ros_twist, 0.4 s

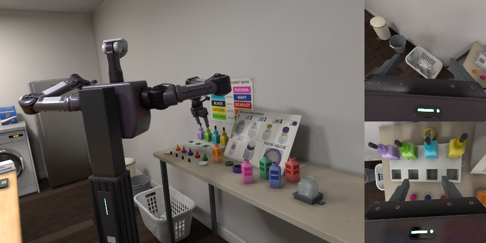R 478 -308 188, 39 -7 -92, -52 -84 -15, 72. L 409 356 365, 79 -10 -61, -6 -99 9, 110. Base. Camera -1029 -757 509, 92 36 -18, 35 -93 -9

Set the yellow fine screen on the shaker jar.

right_twist: {linear: {x: 0.069, y: -0.041, z: 0.013}, angular: {x: 0.46, y: 0.03, z: -1.23}}
right_gripper: {position: 0.072}
left_twist: {linear: {x: 0.000, y: 0.000, z: 0.000}, angular: {x: 0.00, y: 0.00, z: 0.00}}
left_gripper: {position: 0.110}
cmd_vel: {linear: {x: 0.000, y: 0.000}, angular: {z: 0.000}}
